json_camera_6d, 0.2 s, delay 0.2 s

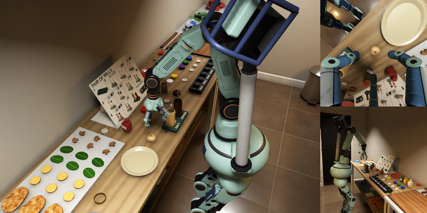R -30 68 1388, 1 77 63, -100 -4 7, 76, tips 0 -46 146, 40 23 147, -40 23 147. Base. Camera 1088, -1 -78 -63
{"arm": {"position": [-0.030, 0.068, 1.388], "rotation": [-0.085, 0.632, -0.771, -0.996, -0.044, 0.073], "gripper": 0.076, "thumb": [0.000, -0.046, 0.146], "index": [0.040, 0.023, 0.147], "middle": [-0.040, 0.023, 0.147]}, "base": [0.000, 0.000, 0.000]}

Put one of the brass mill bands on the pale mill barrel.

{"arm": {"position": [-0.090, 0.133, 1.331], "rotation": [-0.201, 0.609, -0.767, -0.980, -0.121, 0.160], "gripper": 0.077, "thumb": [0.000, -0.046, 0.146], "index": [0.041, 0.024, 0.147], "middle": [-0.040, 0.023, 0.147]}, "base": [0.000, 0.000, 0.000]}
